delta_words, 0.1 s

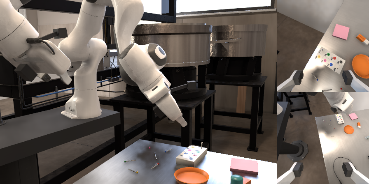R -212 91 682, 45 76 47, 74 -2 -67, 80. L 133 258 866, 61 79 -2, -2 0 -100, 80. Camera 1116, 0 19 98, 100 2 0

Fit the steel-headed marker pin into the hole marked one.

R right 0 L left 8 up 10 tipleft 3
